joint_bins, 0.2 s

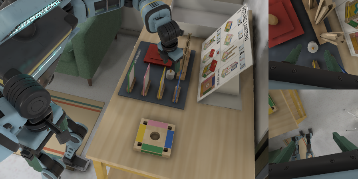R joints 150 59 -89 125 -60 103 -111, 365 -257 292, 0 0 -100, 0 -100 0, 110. L joints 115 63 -90 106 76 -90 104, 514 382 85, 11 18 -98, 87 -49 1, 66. Torso joints 381. Base. Camera 695 -487 904, -26 61 -75, 92 39 0

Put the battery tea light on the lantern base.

128 128 128 128 128 128 128 255 120 127 126 127 122 136 130 153 128 128 128 128
